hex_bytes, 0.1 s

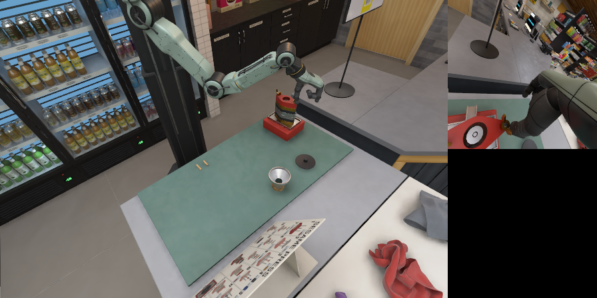R 322 616 867, 0 100 0, 100 0 3, 44, tips 19 14 149, 19 103 150, 8 52 90, -13 48 79. Base. Camera 1685, -7 72 69, 100 10 0

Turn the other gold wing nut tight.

7EF7F78007FF7FF8896AC800800800800800800800800800800800800800800800
